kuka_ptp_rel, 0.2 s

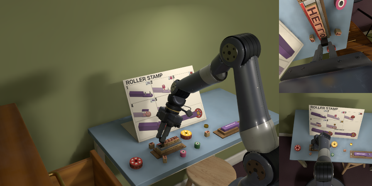R joints 17 31 96 31 57 -106, 484 -31 84, 13 41 -90, -95 32 1, 20. Torso joints 429. Base. Camera -54 778 743, 57 -70 -42, -78 -63 0

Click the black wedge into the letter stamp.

PTP_REL {A1 0.07, A2 0.91, A3 0.46, A4 0.46, A5 -1.15, A6 -0.91}
GRIP(0.0)
